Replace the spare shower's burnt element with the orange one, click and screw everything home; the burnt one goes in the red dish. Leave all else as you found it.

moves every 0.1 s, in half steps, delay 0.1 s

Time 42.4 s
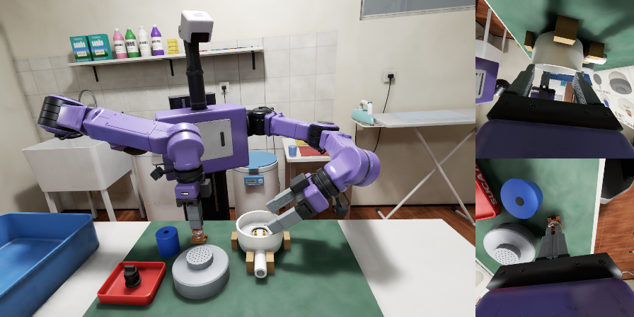C519 R468590383500600500510500600005e389518406 L513581374418557508490500400075e569556452

R501432498e498478513
R507410498
R518408496
R550426487
R583448480
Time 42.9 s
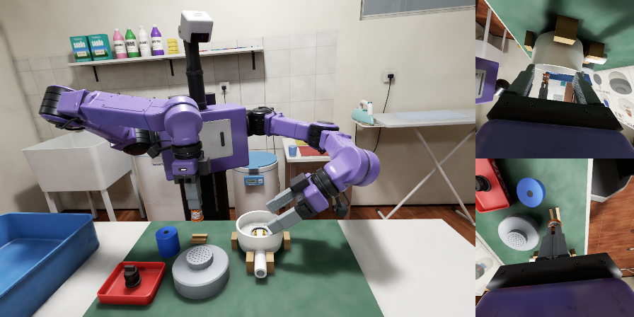C519 R470573383500600500510500600005e389512409 L513581374418557508490500400075e569556452

R611474473e612500492
R622490472e623516490
R624500469e629526495
R620506471e628532504
R599528475e605540504
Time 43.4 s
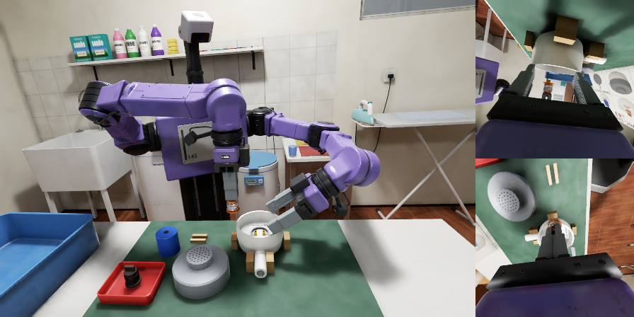C519 R495568377499600501510499600005e415512408 L513581374418557508490501400075e569556452

R572550482e574542501
R538556489e536534495
R515548494
R502530497
hold
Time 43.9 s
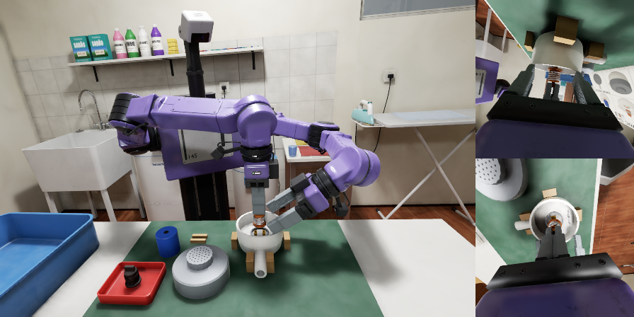C519 R507577374500600500510500600005e431520408 L513581374418556508490501400075e569556452

hold
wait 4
R500506497
R500508497500498500500
R500510497
R501508498
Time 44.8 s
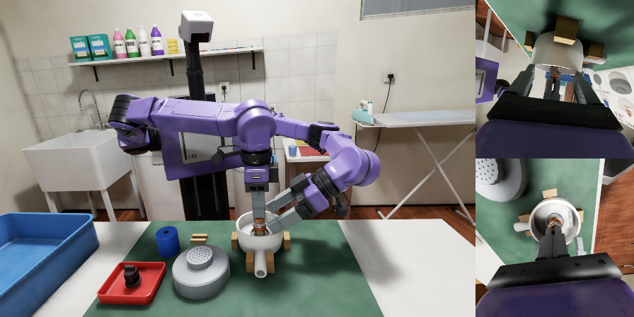C519 R507579374500600500509500600005e430521408 L513581374418557508490501400075e569556452

R501508498
R500508500
hold
hold
hold
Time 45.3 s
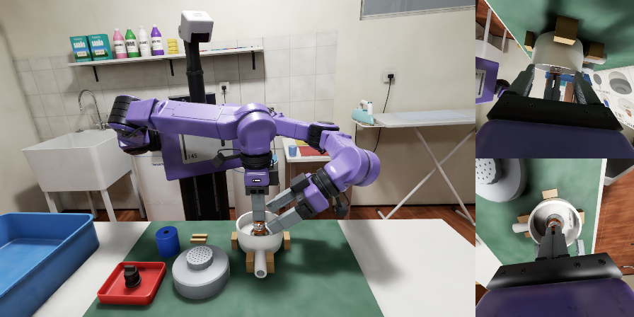C519 R507581374500600500509500600005e430521408 L513581374418557508490501400075e569556452

R501510498
R501518498
R501526498
R501530498
R501530498
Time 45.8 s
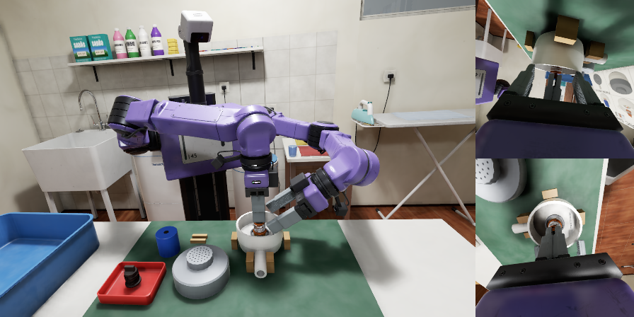C519 R507582374500600499509501600005e430521407 L513581374418557508490500400075e569556452

R501526498
R501514498
R501502498
R501498498
hold
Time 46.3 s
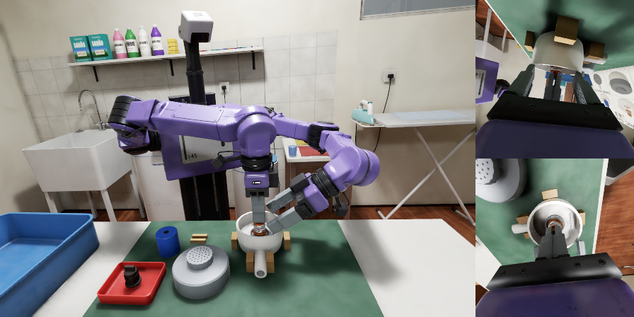C519 R507582374500600500509500600005e430521408 L513581374418557508490501400075e569556452

hold
R501498498500500500519
hold
hold
hold
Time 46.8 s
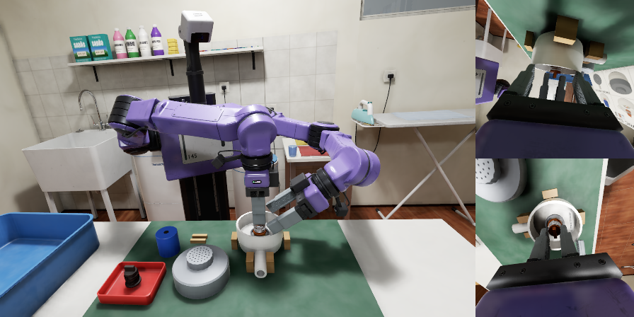C519 R507581374500600500509500600024e430521408 L513581374418557508490501400075e569556452

R498496499500500500504
R490466500
R473438499500500500522e470474503
R434444501
R396470502501500498522
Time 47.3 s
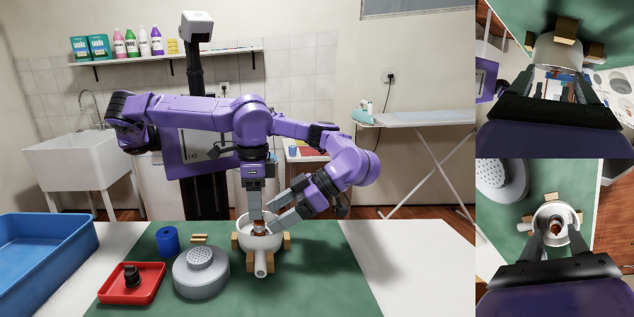C519 R504574374500600499509501600050e428518408 L513581374418556508490500400075e569556452

R370492502
R362500503502500501500e364484497
R362502503e366494504
R364502505e370502512
R364504505e373508522
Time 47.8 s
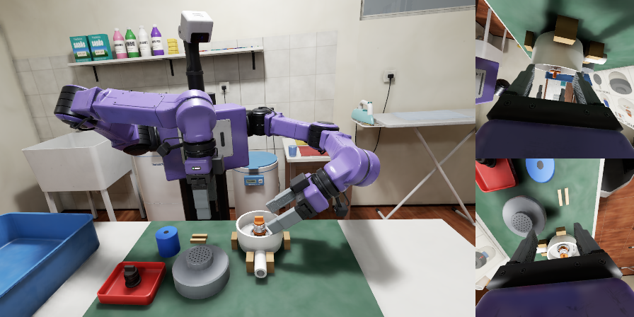C519 R475572375501600499509501600072e400513407 L513581374418557508490501400075e569556452

R368510505e382516526
R398538503
R434564501
R470572500
R490558500
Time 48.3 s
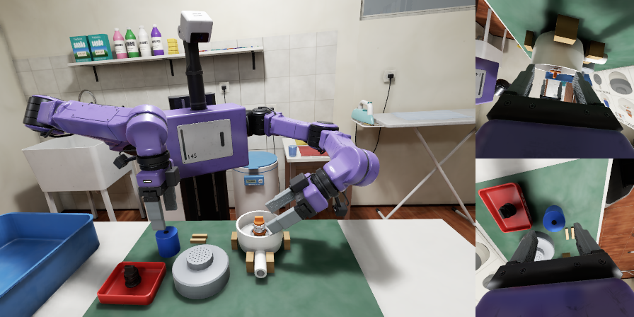C519 R451580375500600499509501600072e376517411 L513581374418557508490501400075e569556452

R500532500
R500514500
hold
hold
hold
hold
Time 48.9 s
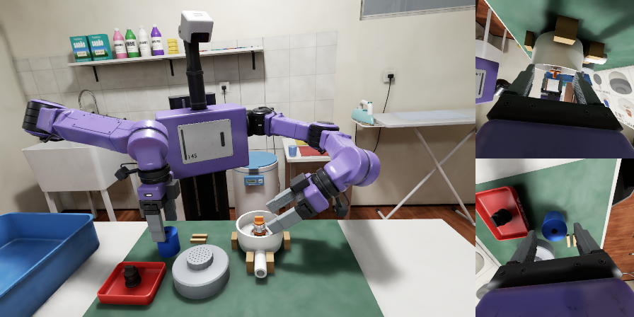C519 R450585376500600500509500600072e375519410 L513581374418557508490501400075e569556452

R501504498
R501510498
R501514498
R498514499
R498512499
R500512500
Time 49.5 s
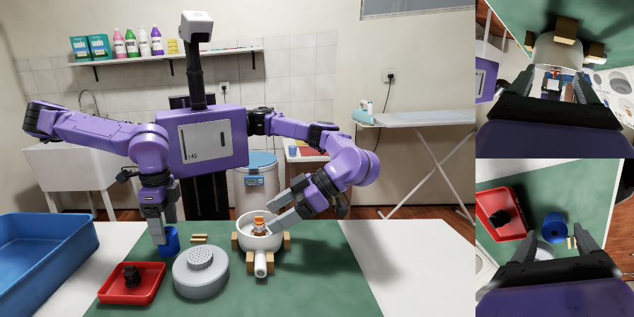C519 R450588375500600500509500600072e375520410 L513581374418557508490501400075e569556452

R501512498e495512496
R501514498
R498514499
R500512500
R500508500
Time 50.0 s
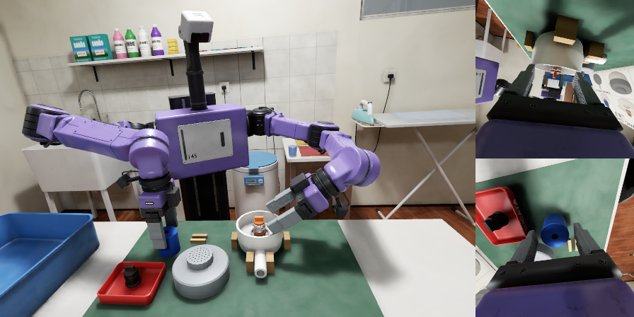C519 R450590375500600500509500600072e375522409 L513581374418557508490501400075e569556452

hold
hold
hold
R501502498500500500460
R501502498500500500460
R501500498500500500460
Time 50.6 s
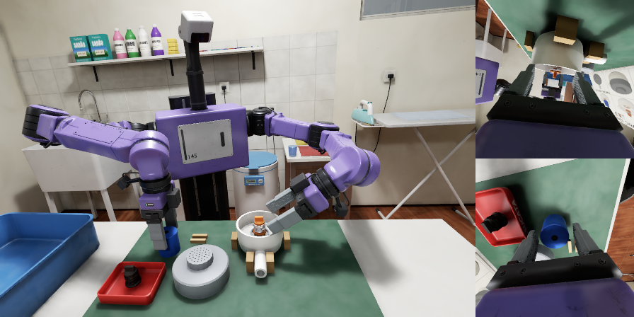C519 R450591375500600500509500600054e375522409 L513581374418557508490501400075e569556452

R501500498500500500490
R501480498500500500490
R500444500500500500490
R500410500
R500394500e503462520
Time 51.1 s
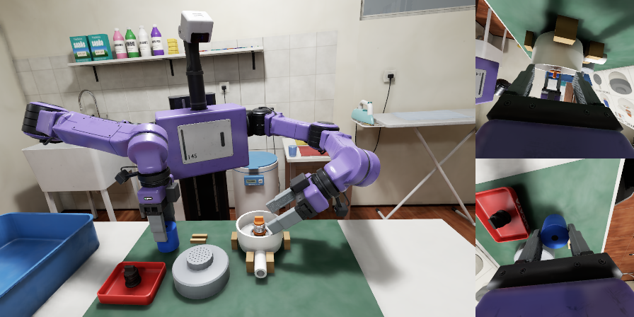C519 R450585375500600499509500600051e375521410 L513581374418557508490501400075e569556452

R514396498e518462513
R535404497
R569426495
R604458496
R631486496e617484478
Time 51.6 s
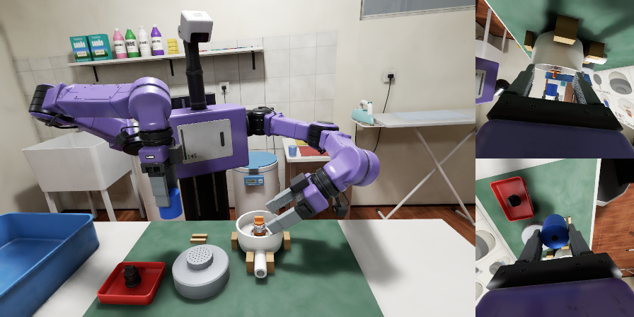C519 R458564375500600500509500600051e381511413 L513581374418557508490500400075e569556452

R642500495e627498478
R643502493e632508485
R642502495e636514495
R639508495e635526504
R634518496
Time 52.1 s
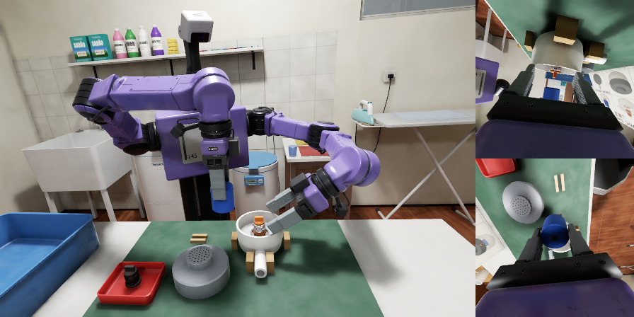C519 R490563374499600500509500600051e411510409 L513581374418557508490501400075e569556452

R606542495
R561572496
R524584495
R502576497
R498550496
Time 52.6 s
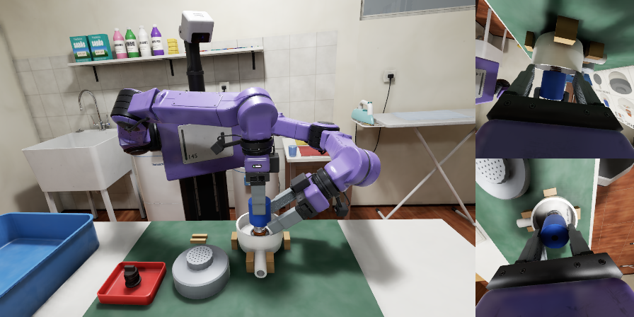C519 R507575374499600500509500600051e432518410 L513581374418556508490501400075e569556452

R498526499
hold
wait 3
R501500498
hold
hold
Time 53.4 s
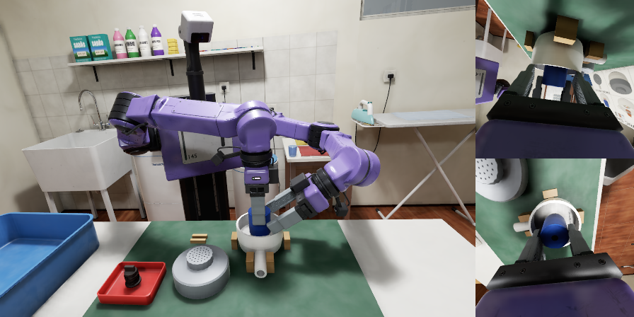C519 R507579374500600500509500600051e431520409 L513581374418557508490501400075e569556452

hold
R498504499
R498508499
R500510497
R501510498
R501510498
R500510500
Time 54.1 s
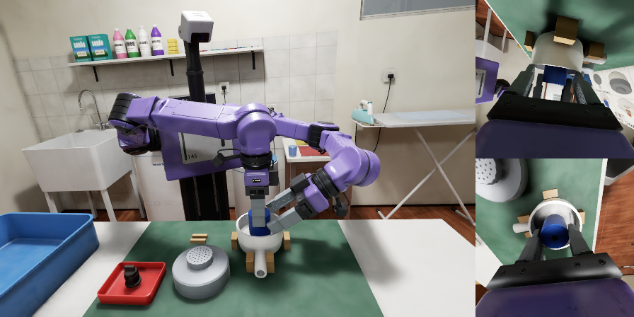C519 R507581374500600500509500600051e431520408 L513581374418557508490501400075e569556452

hold
hold
R501508498
hold
R502506501
Re496506495
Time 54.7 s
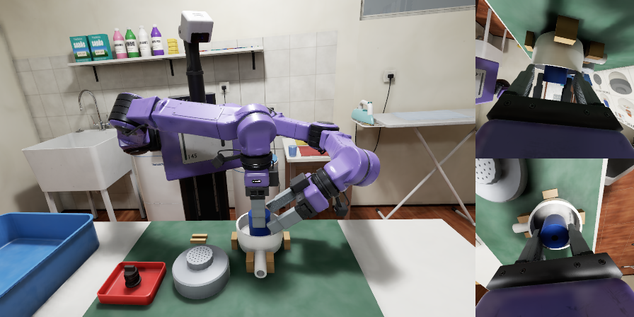C519 R507581374500600500509500600051e431520409 L513581374418557508490501400075e569556452

R500506500
R498506499
hold
R498506496
hold
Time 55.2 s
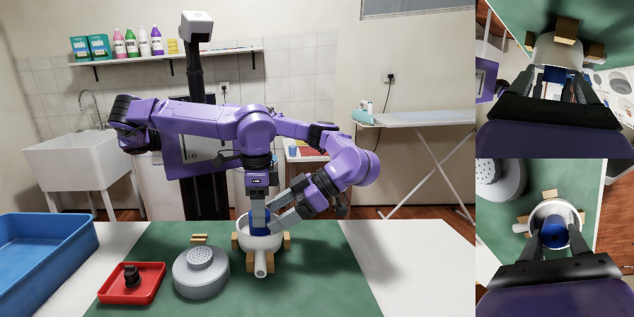C519 R507581374500600500509500600051e430521408 L513581374418557508490501400075e569556452

R501506496
R501506498
hold
R501508498
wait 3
R504506498
R503506500
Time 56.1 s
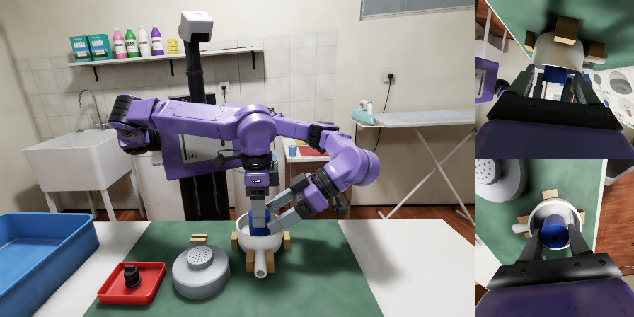C519 R507581374500600500509500600051e431521408 L513581374418557508490501400075e569556452

hold
R502506501
R500506503
R499506502
R497506500
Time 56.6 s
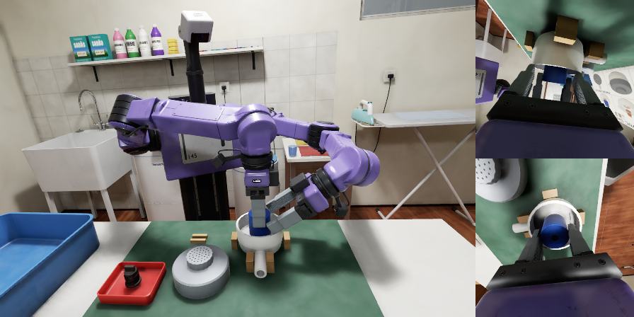C519 R507581374500600499509501600051e431521408 L513581374418557508490501400075e569556452

hold
R497506498
hold
R498500496
R501500496
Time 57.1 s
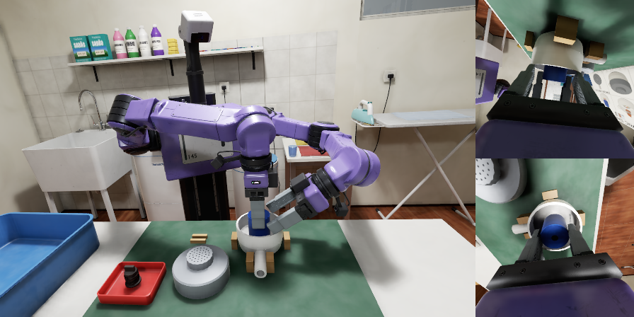C519 R506582374500600500509500600051e430521408 L513581374418556508490501400075e569556452

hold
R501500496
R502500494
R504500495
R505500496
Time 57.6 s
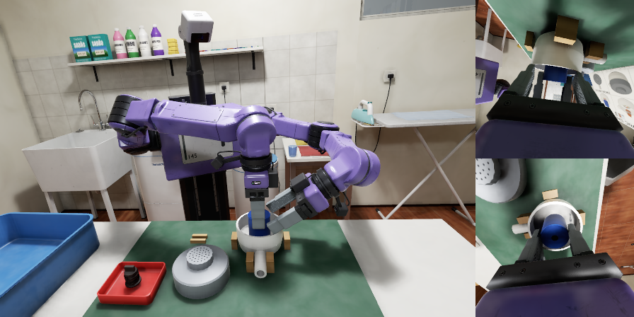C519 R507582374500600500509500600051e430521408 L513581374418557508490501400075e569556452

R504500498
hold
R503502500
R500502500
hold
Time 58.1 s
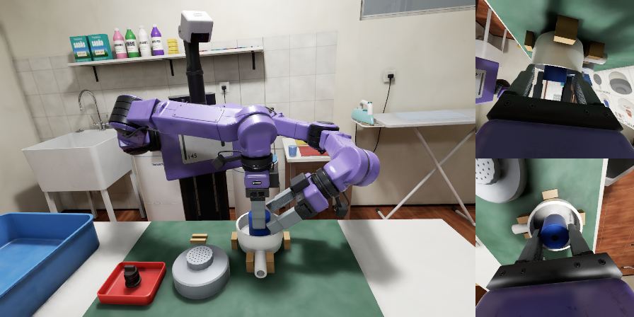C519 R507582374499600500509500600051e431521408 L513581374418557508490501400075e569556452

hold
hold
R501510498
R501518498
R501524498
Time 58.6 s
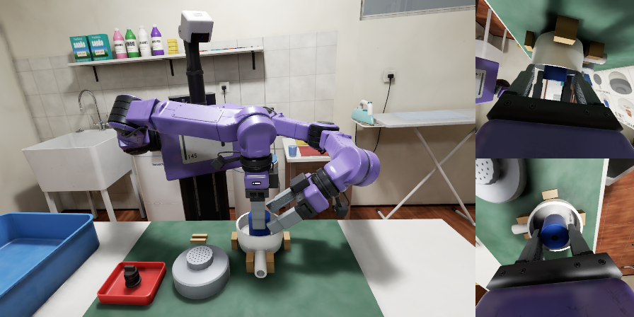C519 R507582374500600500509500600051e430521408 L513581374418557508490501400075e569556452

R501530498
R501532498
R502528497
R502514497
R501500498
R501498498
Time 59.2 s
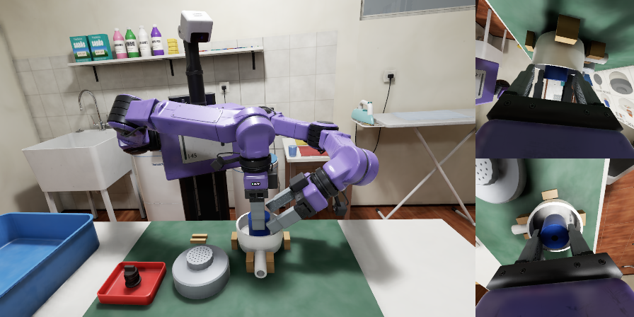C519 R507583374501600499509501600051e430521408 L513581374418557508490500400075e569556452

hold
R501498498
hold
hold
R501498498501498498513
hold
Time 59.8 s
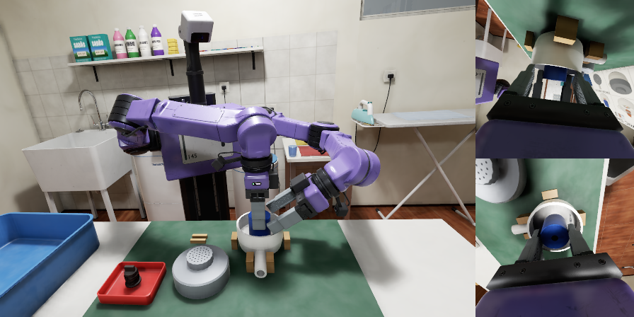C519 R507583374500600499509501600051e431521408 L513581374418557508490501400075e569556452

hold
hold
R498496499500498500500 L501506498
R497466498500486500500 L504492498
R489436492500468500505e492490501 L510476500
R467438477500438500500e474496491 L532462507
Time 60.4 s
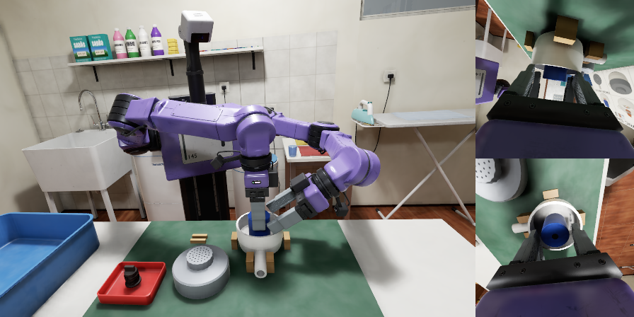C519 R507581374500600500506500600064e430520408 L513581374418557508490501400075e569556452

R441460465500412500505e450510477 L555456514
R422486454500394500500e436522469 L571458516
R413496446500388500500e430530467 L577462518
R409502444499388502500e429534471 L578462519
R411502445499388502500e434536475 L580462520
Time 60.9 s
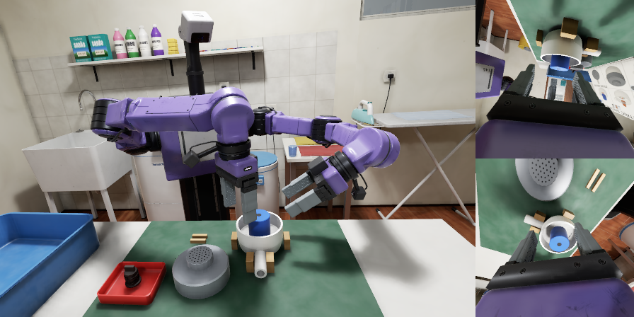C519 R494572365501600500442500581074e419522404 L525572377418557508491500400075e573551456

R416504449499388502500e443540479 L580462520
R424512455500390500500e449544481 L574464518
R444540465500398500500e460552483 L549476512
R466566479500414500500e472556484 L522488504
R484570491499444502500e483548490 L504500501
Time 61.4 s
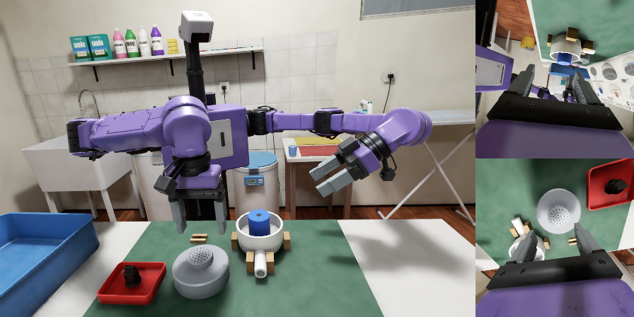C519 R476574354501600500400501507074e405532399 L542564381418557507491500400075e576545459

R495554496e489534494
R500528500
R500512503500500500500
hold
R500500500
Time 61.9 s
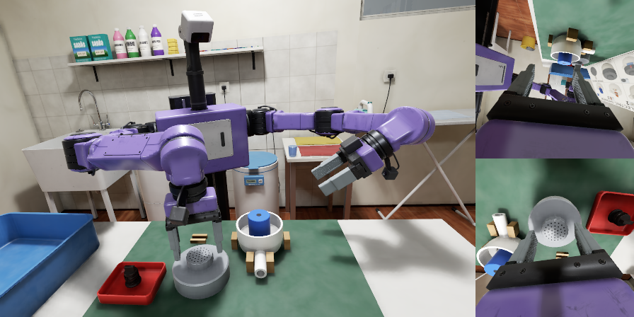C519 R474585353500600500402500482074e403539397 L543564381418557508490500400075e576545459

hold
hold
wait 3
R499498502
hold
hold
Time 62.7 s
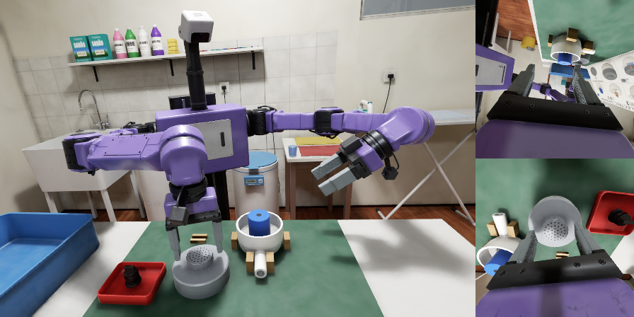C519 R474585353500600500402500482074e403539397 L543564381418557508490500400075e576545459

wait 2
R499506502
R500510503
R500514503
R500512503
R499514502
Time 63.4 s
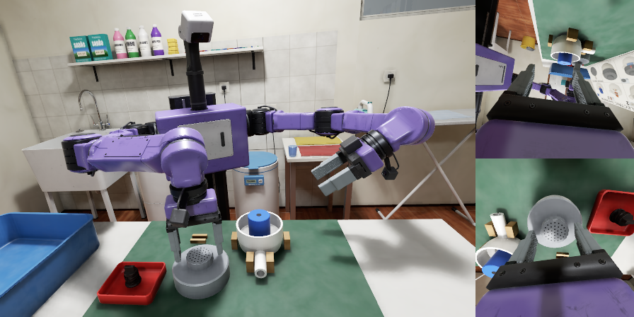C519 R474587353500600500402500483074e402540397 L543564381418557508490500400075e576545459

R499514502
R499514502
R499512502
hold
hold
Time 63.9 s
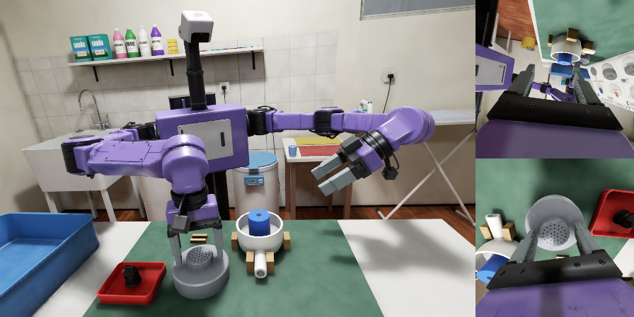C519 R473590354500600500402500483074e402541397 L543564381418557508490500400075e576545459

R500500500
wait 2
R500500500500500500460
R500500500500500500460
R500500500500500500460
R500500500500500500490
R500480500500494500490
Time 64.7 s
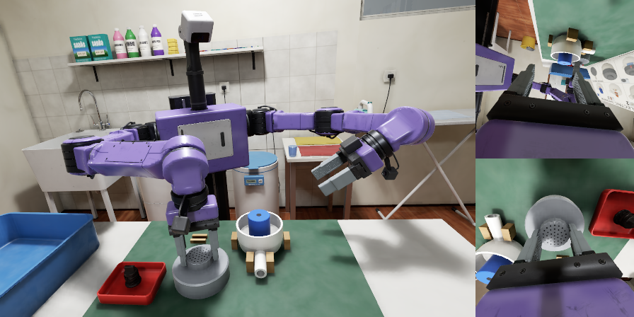C519 R473590354500600500402500482054e402541397 L543564381418557508490500400075e576545459

R500444500500482500490
R500410500500470500500e511466506
R499394502500466500500e518460506
R506396505500460500500e524460508
R517402510500454500500e533460510
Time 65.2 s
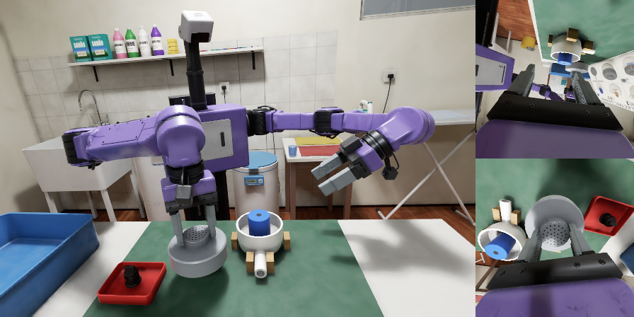C519 R473574354500600500406500465054e403536398 L543564381418557508490500400075e576545459

R538424523500436500500e544472508
R564452538500414500500e558492506
R584478551499394502500e569508505
R597492558500386500500e578518506
R601498562500386500500e583522513
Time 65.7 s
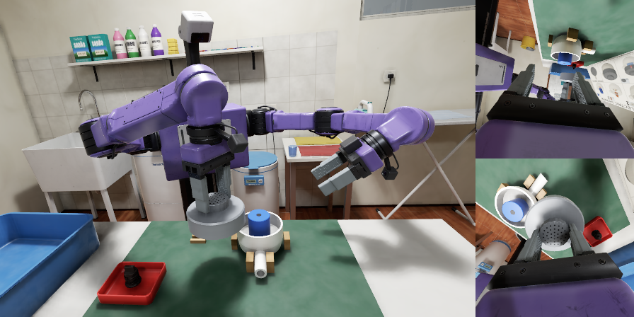C519 R486561361500600500446500416054e414531400 L543564381418557508490500400075e576545459

R601500562500386500500e588524519
R589516555498390499500
R567540541498396499500
R539556525501420498500
R516556509501454498500
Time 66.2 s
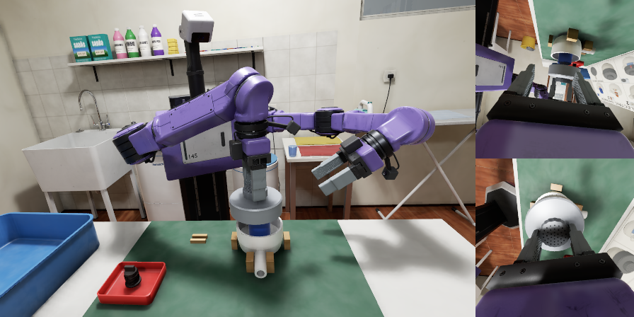C519 R506565374500600500530500405054e432538403 L543564381418557508490500400075e576545459

R503540502
hold
hold
hold
R500500500
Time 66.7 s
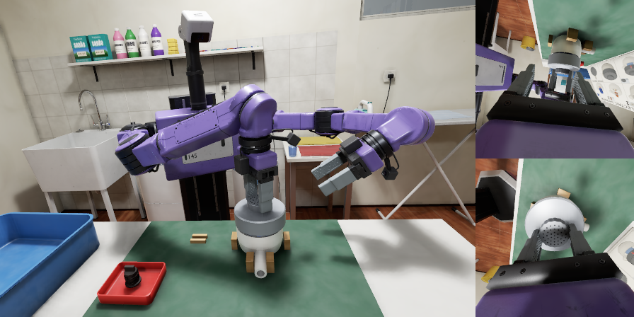C519 R507572374500600500542500409054e433545402 L543564381418557508490500400075e576545459

hold
R500502500
R500506500
R498510499e501512498
R497512500e501518498
R497512500e501514498
